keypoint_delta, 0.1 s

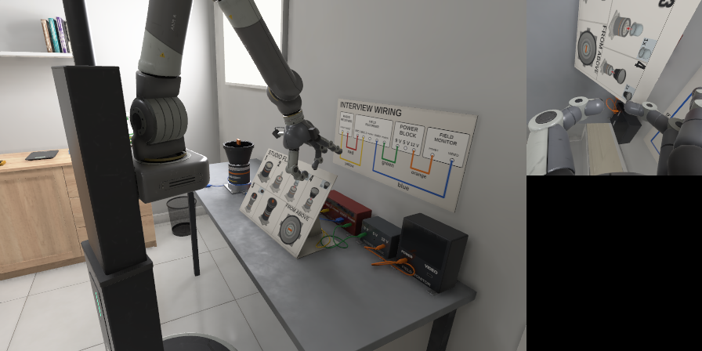R 152 301 897, 33 94 11, 68 -32 66, 31, tips 0 -28 158, 30 125 157, 0 26 160, -30 124 157. Base. Camera 579, 0 33 94, 100 -1 0

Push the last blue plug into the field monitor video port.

R457500541491502493505501491t500500500i500500500m500500500r500500500 B500500500
